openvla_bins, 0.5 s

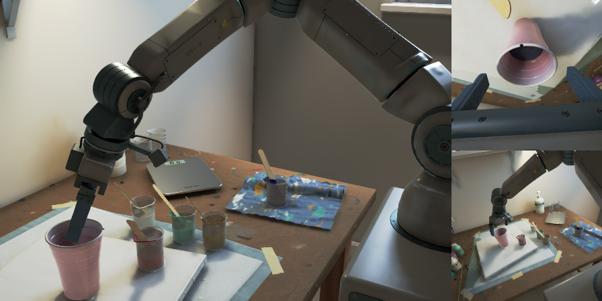R -240 106 798, -38 88 29, 11 35 -93, 110. Camera 562, 0 -93 -36

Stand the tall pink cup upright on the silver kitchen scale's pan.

114 164 140 126 128 128 255
